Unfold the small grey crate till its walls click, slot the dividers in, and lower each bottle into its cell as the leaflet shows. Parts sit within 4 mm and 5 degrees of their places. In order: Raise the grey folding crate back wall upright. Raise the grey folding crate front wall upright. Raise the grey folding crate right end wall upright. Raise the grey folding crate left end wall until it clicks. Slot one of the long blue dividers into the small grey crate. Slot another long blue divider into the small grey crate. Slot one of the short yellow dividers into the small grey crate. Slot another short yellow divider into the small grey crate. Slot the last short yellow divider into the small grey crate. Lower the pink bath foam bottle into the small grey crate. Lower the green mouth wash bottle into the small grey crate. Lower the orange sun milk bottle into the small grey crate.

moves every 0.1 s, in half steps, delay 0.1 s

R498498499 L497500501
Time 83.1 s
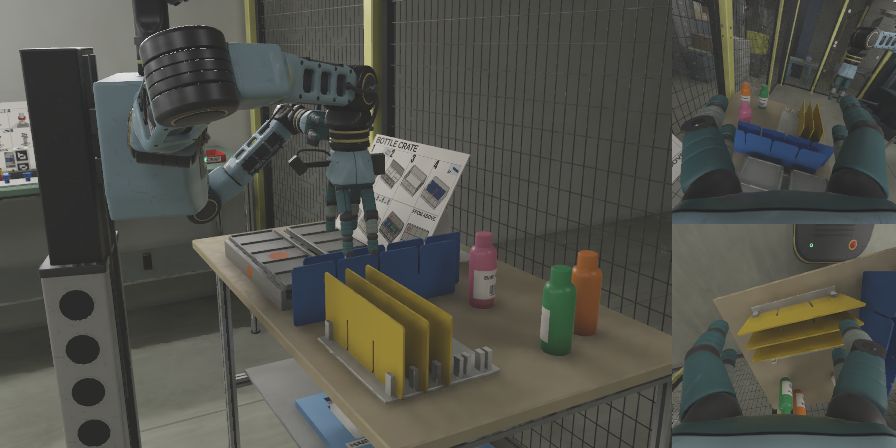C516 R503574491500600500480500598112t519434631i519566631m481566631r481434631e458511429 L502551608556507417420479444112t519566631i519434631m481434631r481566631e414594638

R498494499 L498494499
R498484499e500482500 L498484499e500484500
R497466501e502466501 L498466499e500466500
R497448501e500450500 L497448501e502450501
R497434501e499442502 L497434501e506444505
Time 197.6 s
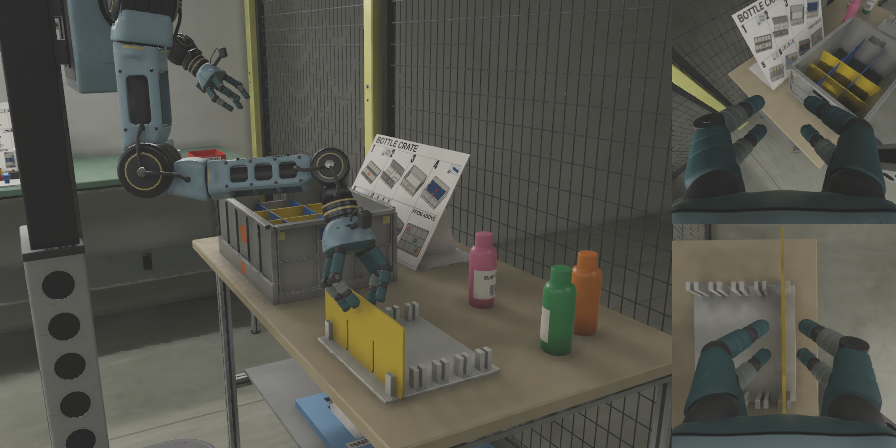C516 R507605497521587455409500458029t519477631i519523631m481523631r481476631e419553524 L431542714572564475467500406040t519528631i519472631m481472631r481528631e329482689

hold
R499506497
hold
hold
Rt500505500i500495500m500495500r500504500
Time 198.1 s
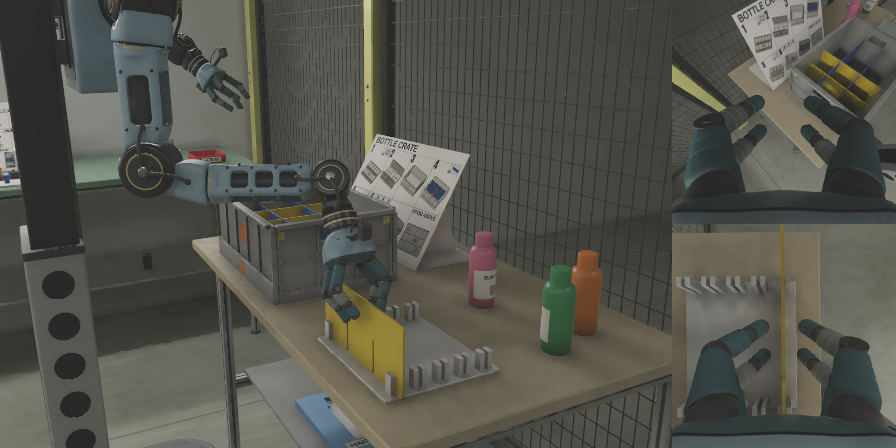C516 R507608497521587455409500458029t519477631i519523631m481523631r481476631e420553524 L431542714572564475467500406040t519528631i519472631m481472631r481528631e329482689

hold
Rt500505500i500495500m500495500r500504500
Rt500505500i500495500m500495500r500504500
Rt500505500i500495500m500495500r500504500
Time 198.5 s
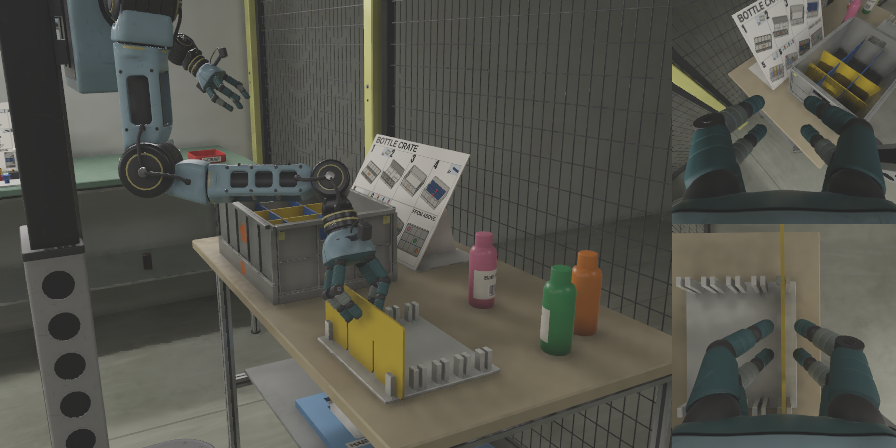C516 R507608497521586455409500458018t519483631i519517631m481517631r481481631e420553524 L431542714572564475467500406040t519528631i519472631m481472631r481528631e329482689

Rt500505500i500495500m500495500r500504500
Rt500505500i500495500m500495500r500504500
Rt500505500i500495500m500495500r500504500
Rt500505500i500495500m500495500r500504500
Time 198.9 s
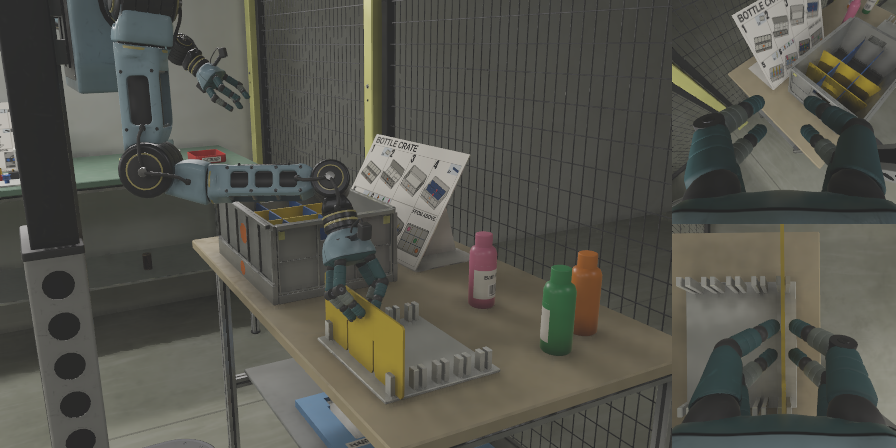C516 R507608497521586455409500458005t519490631i519511631m481511631r481486631e420553524 L431542714572564475467500406040t519528631i519472631m481472631r481528631e329482689

Rt500505500i500495500m500495500r500504500
Rt500505500i500495500m500495500r500504500
Rt500499500i500500499m500501500r500504501
R499488497t500499499i500500499r500504500
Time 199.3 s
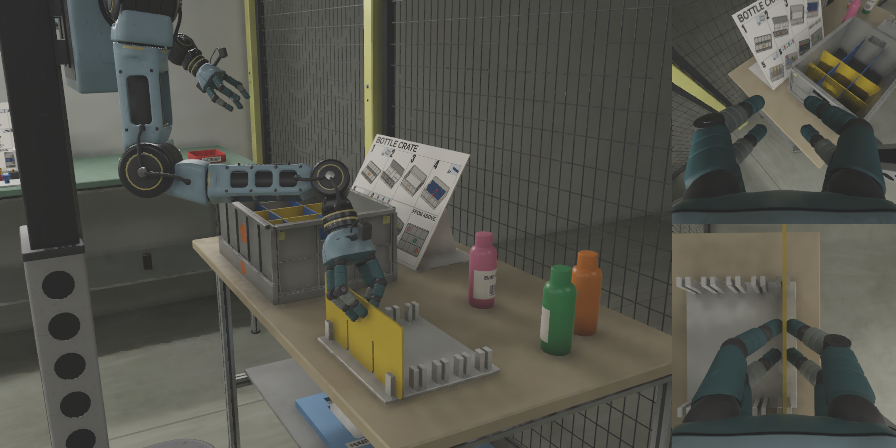C516 R507608497521586454410500457001t519492632i519509632m481509632r481490631e420553524 L431542714572564475467500406040t519528631i519472631m481472631r481528631e329482689

R499468497m500501499r500504500
R499440497t500502499i500498499m500497499r500501499
R499414497t500511495i500485493m500484493r500513493
R498392499t500518491i500474485m500473485r500525485e506500496
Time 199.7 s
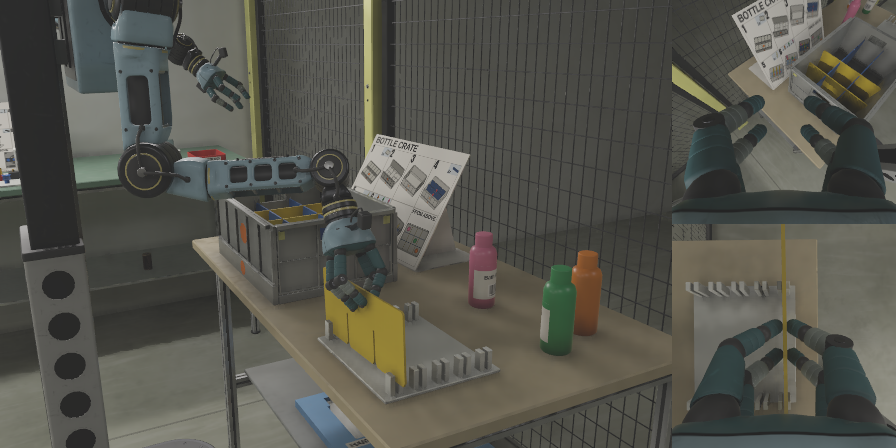C516 R507600497521587455410500457000t519493630i519509631m481508631r481492631e419553525 L431542714572564475467500406040t519528631i519472631m481472631r481528631e329482689

R499376502t500522487i500467478m500468478r500531478e514500494
R497370512500496500500i500468479m500469479r500531479e519500493
R495370524500490500500e523500498
R490378544500480500500e520500501
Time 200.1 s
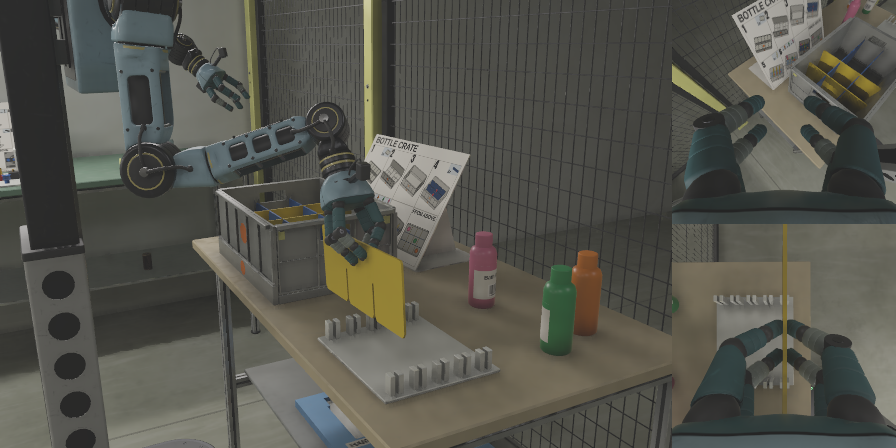C516 R507579499523586455411501455000t519494630i519507630m481507630r481493630e421553524 L431542714572564475467500406040t519528631i519472631m481472631r481528631e329482689

R487392565499472502500t500520488e514500507
R483414585501464503500e503500530
R481438600501458503500e491500538
R479462608502454501500e478500532
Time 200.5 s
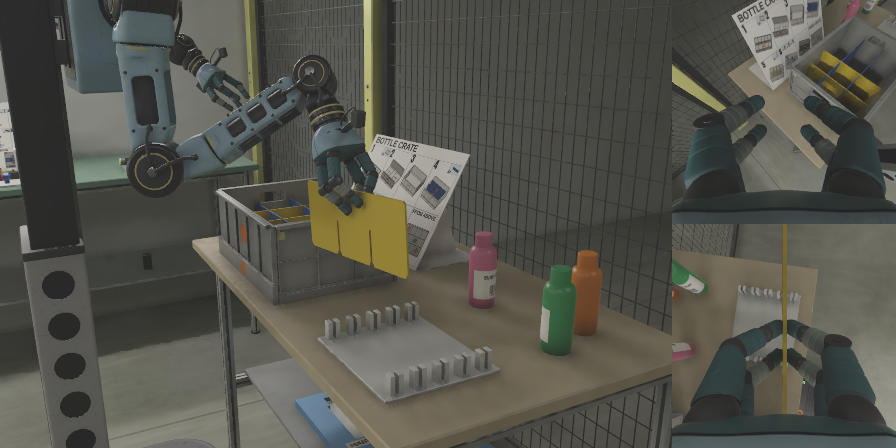C516 R505563512530587460420500440000t519494630i519507630m481507630r481494630e422553527 L431542714572564475467500406040t519528631i519472631m481472631r481528631e329482689

R477482611500454500500e472500517
R477494611500454500500e470500508
R478500609502452501500e473498505
R478500609502452501500e479498503
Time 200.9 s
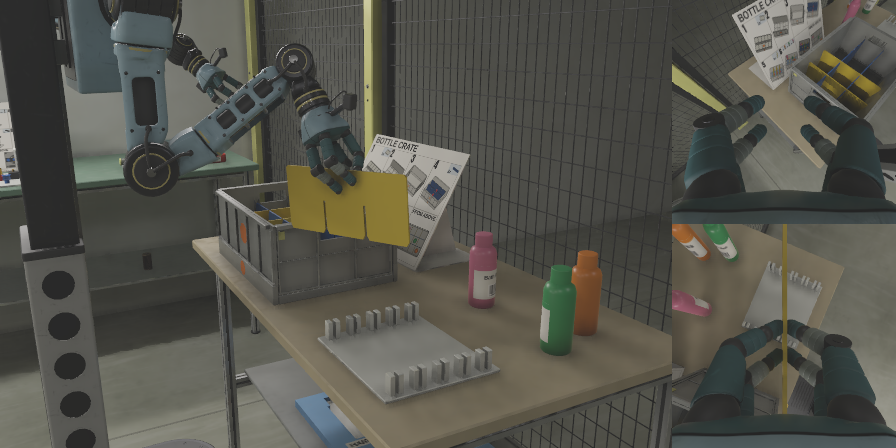C516 R501560530540586469439500421000t519494630i519507630m481507630r481494630e417553529 L431542714572564475467500406040t519528631i519472631m481472631r481528631e329482689

R478500609502452501500e483498503
R477500611502452501500e489498504
R477500611502452501500e493500505
R477502611502452501500e498500508
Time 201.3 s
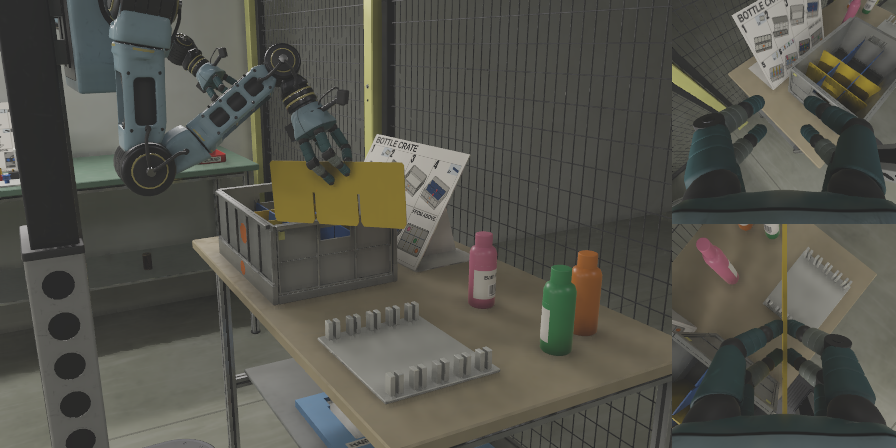C516 R498560549546586480462499407000t519494630i519507630m481507630r481494630e415552530 L431542714572564475467500406040t519528631i519472631m481472631r481528631e329482689

R479502612502452501500e504500511
R479500612502450501500e509500513
R479500612502450501500e513500515
R479500612504450502500e515500519
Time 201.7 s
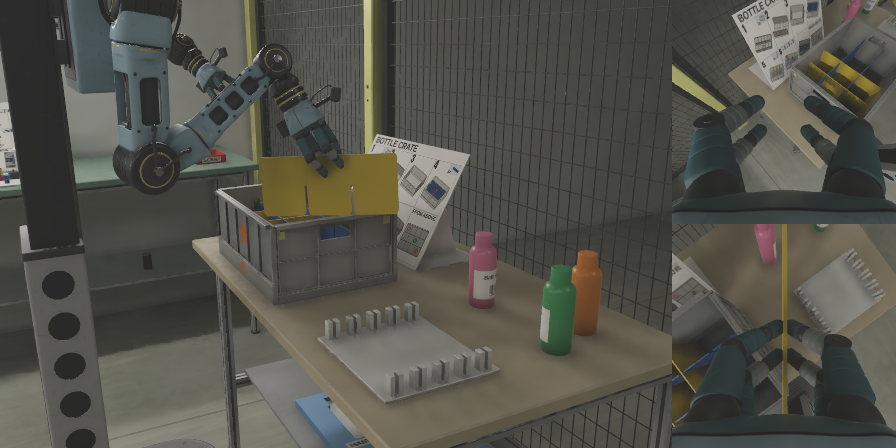C516 R495560568550586493489499401000t519494630i519507630m481507630r481494630e416553532 L431542714572564475467500406040t519528631i519472631m481472631r481528631e329482689

R477500611502452501500e518500522
R479500612502452501500e521500526
R477500611502452501500e524498529
R479500608502452501500e524498529
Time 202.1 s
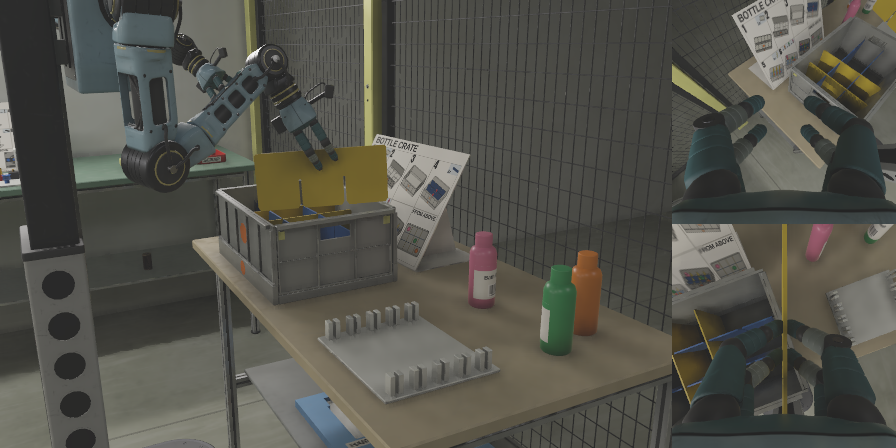C516 R492561587549587507516499401000t519494630i519507630m481507630r481494630e420552536 L431542714572564475467500406040t519528631i519472631m481472631r481528631e329482689

R480500601502456501500e523496531
R484500588503462499500e522496528
R485498573504468500500
R489498550503476499500
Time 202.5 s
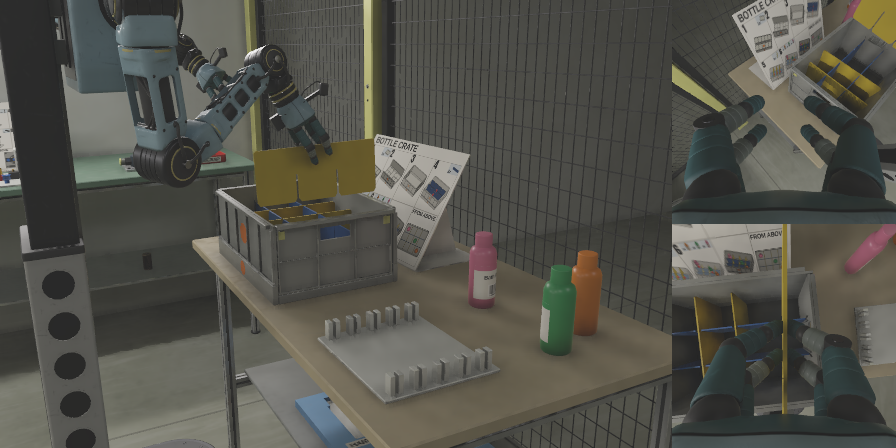C516 R489561602547587517535499406000t519494630i519507630m481507630r481494630e423552540 L431542714572564475467500406040t519528631i519472631m481472631r481528631e329482689

R494498526502486501500
hold
R497500501
hold
